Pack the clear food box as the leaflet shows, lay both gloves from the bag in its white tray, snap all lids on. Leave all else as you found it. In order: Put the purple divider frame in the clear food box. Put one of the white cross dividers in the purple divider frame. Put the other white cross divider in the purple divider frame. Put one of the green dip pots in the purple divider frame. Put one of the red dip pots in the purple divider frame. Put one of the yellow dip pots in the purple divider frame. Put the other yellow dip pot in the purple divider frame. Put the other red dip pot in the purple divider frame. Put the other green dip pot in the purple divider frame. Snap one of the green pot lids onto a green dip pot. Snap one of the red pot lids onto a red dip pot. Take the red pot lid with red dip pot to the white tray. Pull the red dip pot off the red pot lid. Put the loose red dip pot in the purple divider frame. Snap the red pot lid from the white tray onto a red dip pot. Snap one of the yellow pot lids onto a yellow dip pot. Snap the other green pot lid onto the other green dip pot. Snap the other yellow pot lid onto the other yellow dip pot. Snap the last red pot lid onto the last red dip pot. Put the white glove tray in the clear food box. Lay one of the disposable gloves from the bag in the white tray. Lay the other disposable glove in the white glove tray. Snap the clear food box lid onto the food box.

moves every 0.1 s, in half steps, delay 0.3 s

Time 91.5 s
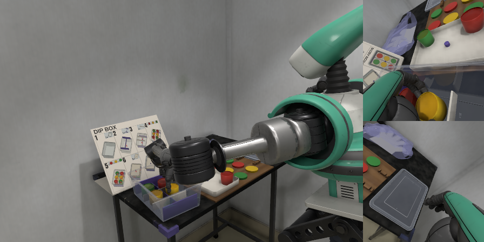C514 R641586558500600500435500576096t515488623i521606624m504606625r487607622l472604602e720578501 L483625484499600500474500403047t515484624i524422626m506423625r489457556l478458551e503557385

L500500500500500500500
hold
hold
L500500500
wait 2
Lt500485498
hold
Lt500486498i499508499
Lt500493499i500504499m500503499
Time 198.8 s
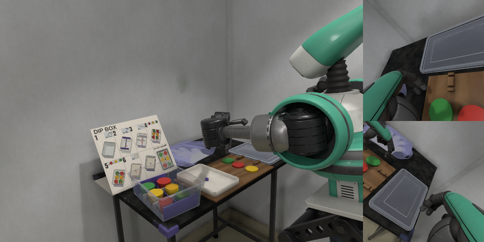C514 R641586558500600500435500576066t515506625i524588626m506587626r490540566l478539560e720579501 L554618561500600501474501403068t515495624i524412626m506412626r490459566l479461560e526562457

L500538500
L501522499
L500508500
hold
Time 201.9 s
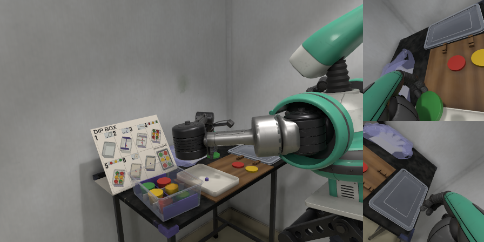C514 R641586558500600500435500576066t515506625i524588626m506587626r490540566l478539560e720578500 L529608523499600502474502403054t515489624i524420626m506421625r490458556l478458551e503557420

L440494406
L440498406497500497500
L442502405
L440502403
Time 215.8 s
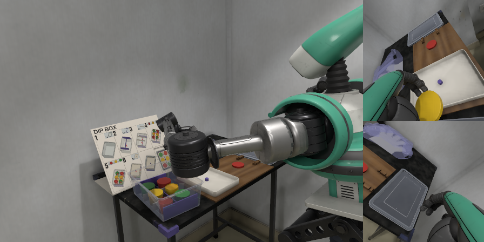C514 R641586558500600500435500576066t515506625i524588626m506587626r490540566l478539560e720579501 L500604492500600501446501416054t515487624i524418625m506419625r490457556l478458551e501556393

L452500473499474501500
L470500484500484500500
L486500494
Lt502488499i498507500
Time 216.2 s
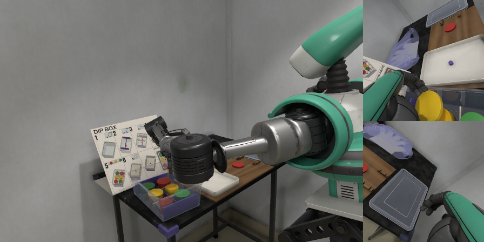C514 R641586558500600500435500576066t515506625i524588626m506587626r490540566l478539560e720579501 L487605485501600500467501406054t515487624i524418625m506419625r490457556l478458551e503555385

hold
hold
hold
L501526501
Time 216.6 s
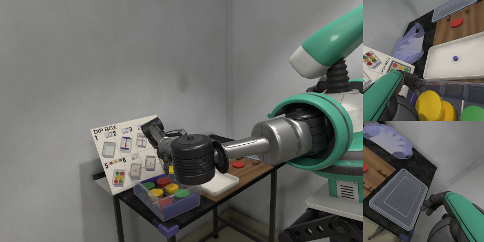C514 R641586558500600500435500576066t515506625i524588626m506587626r490540566l478539560e720579501 L483605483501600501474501403054t515487624i523418625m506419625r490457556l478458551e503555383

L501554501e500506503
L500568500
L500562500
L501550499
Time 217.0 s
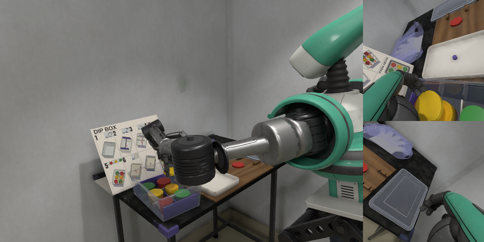C514 R642586558500600500435500576066t515506625i524588626m506587626r490540566l478539560e720579501 L483609484501600500474501403054t516487624i523418626m506419625r490457556l478458551e503556383

L500530497
L500520500
L500516500t500488499i500507499
L500510500
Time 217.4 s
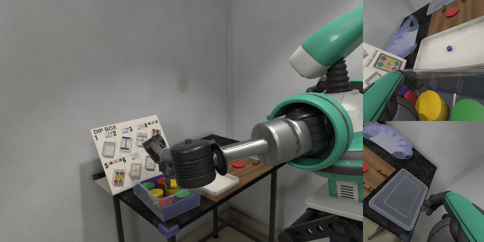C514 R641586558500600500435500576066t515506625i524588626m506587626r490540566l478539560e720579501 L483620484501600500474501403054t516487624i523418626m506419625r490457556l478458551e503558384

hold
hold
Lt500491499i499505500m500504499
Lt500497500i500502500m500501500
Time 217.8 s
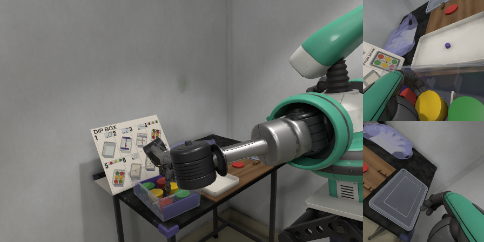C514 R641586558500600500435500576066t515506625i524588626m506587626r490540566l478539560e720579501 L483623484501600501474501403054t515487624i524418625m506419625r490457556l478458551e503559384

Lt500501500i500499500m500499500
Lt500501500i500499500m500499500
Lt500502500i500498500m500498500
Lt500502500i500498500m500498500
Li500498500m500498500
L500498500i500499500r500501502l500501501
L500494500500498500500i500501500r500502506l500500503
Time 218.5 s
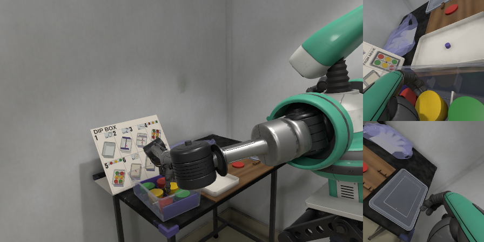C514 R641586558500600500435500576066t515506625i524588626m506587626r490540566l478539560e720579501 L483623484501600501474501403060t515490624i524415625m506416625r490457556l478458551e503559384

L500486500499498501500i500501500r500501504l500501503
L500480500497498503500r500503504l501503504
L500486500r500502504l501502505
L500494500
Lr500500502
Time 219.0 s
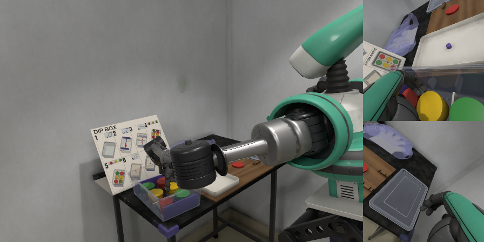C514 R641586558500600500435500576066t515506625i524588626m506587626r490540566l478539560e720579501 L483622484500600500475500403060t515491624i524416625m506416625r490459560l478459554e503559384

Lr500500502l500500501
Lt500497500i500503500m500503500r500499502l500500501
Lt500492500i500508500m500508500
L503500500t500488500i500512500m500512500
L503500500500502500500t500489500i500512500m500512500
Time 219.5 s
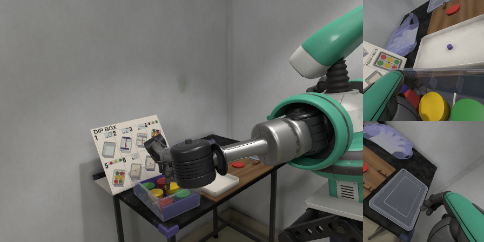C514 R641586558500600500435500576066t515506625i524588626m506587626r490540566l478539560e720579501 L483620484500600499475499403060t515491624i524416625m506416625r490461565l478461559e503558384

Lt500490500i500511500m500511500
Lt500492500i500505500m500505500
L501500501t500497500i500503500m500503500
hold
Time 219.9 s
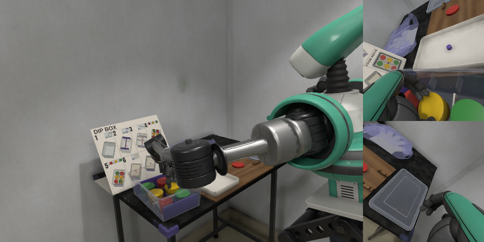C514 R641586558500600500435500576066t515506625i524588626m506587626r490540566l478539560e720579501 L483620484500600499475499403035t515479625i524429625m506429625r490460566l478461560e503558384

Lt500496499i500504499m500504499r500500499l501500499
L500498500t500498500i500501500m500501500r500500499l501500500
L500500500r500501500
L500506500r500500501
L500514500
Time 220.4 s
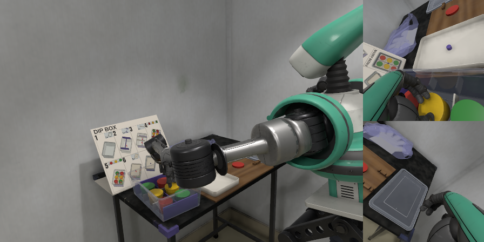C514 R641586558500600500435500576066t515506625i524588626m506587626r490540566l478539560e720579501 L483620484500600499475499403022t515472624i524435625m506435625r490460566l479461559e503559384

L500518500
L500524497m500499500
L500532497i500499500
L500538497
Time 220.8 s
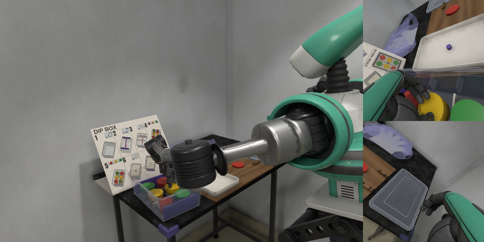C514 R642586558500600500435500576066t515506625i524588626m506587626r490540566l478539560e720579501 L483621484499600500475499403022t515473625i524435625m506435625r490460566l479461559e503559385

Li500498501m500498501
hold
L497524497
L499512496t500498500i500497501
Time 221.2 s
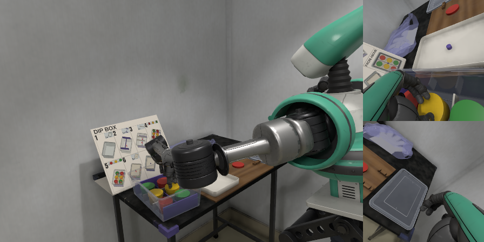C514 R642586558500600501435499576066t515506625i524588626m506587626r490540566l478539560e720579501 L484621484499600500475500403023t515473624i524435625m506435625r490460566l479461560e503559385

L497496497499500499500m500498501
L499484499i500497501
L500482500
Lt500501500i500501500m500501500
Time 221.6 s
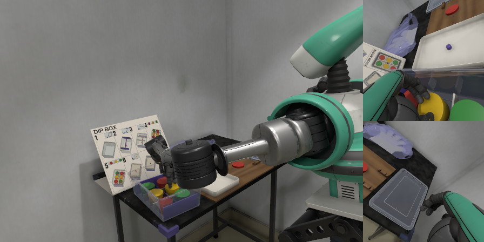C514 R642586558500600500435500576066t515506625i524588626m506587626r490540566l478539560e720579501 L483621484500600499475499403023t515472624i524435625m506434625r490460566l479461560e503559385

Li500502499m500501499
hold
L500494500t500502500i500498500m500498500
L500466500t500508500i500492500m500492500
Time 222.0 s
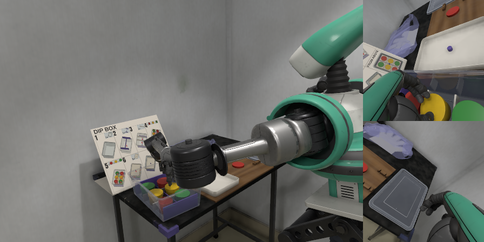C514 R642586558500600500435500576066t515506625i524588626m506587626r490540566l478539560e720579501 L483619484500600499475499403023t515472624i524433626m506434626r490460566l479461560e503559384

L504436502t500513500i500487500m500487500e499476496
L522426515500498500500t500516500i500484500m500484500
L545432535500496500500t500515500i500485500m500485500
L565460555500494500500
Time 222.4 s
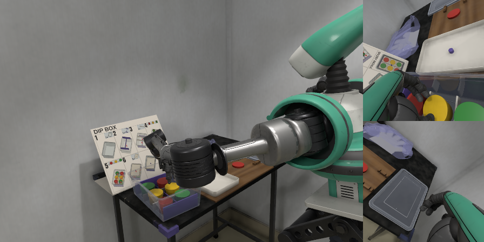C514 R641586558500600500435500576066t515506625i524588626m506587626r490540566l478539560e720579501 L483614484500600499475499403033t515477624i524429626m506429625r490460566l479461560e503558384

L579486564500492500500
L585500568500490500500
L587500570500490500500
L587500570501490499500e492496560
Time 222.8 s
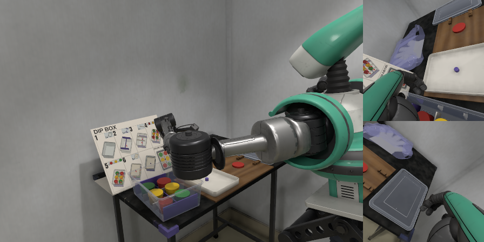C514 R642586558500600500435500576066t515506625i524588626m506587626r490540566l478539560e720579501 L492603490500600499478499403065t515493625i524413626m506413625r490460566l479461560e502554386

L585498569503492500500e495492563
L585498569501492501500
L587500567500490500500
L585500569501490499500
